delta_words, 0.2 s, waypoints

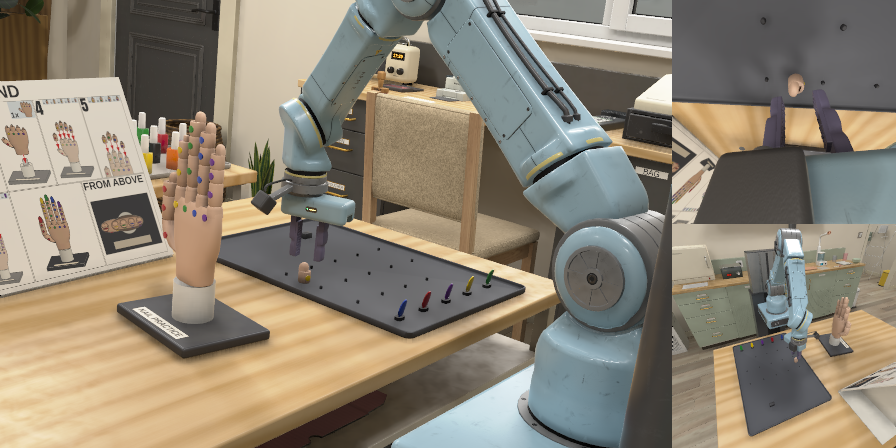R -18 412 1317, -1 100 0, 91 0 -42, 29. Base. Camera 466, 3 27 96, 100 -10 0

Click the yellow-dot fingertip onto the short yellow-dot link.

R right 1 down 13 near 1 cw 1 B500500500
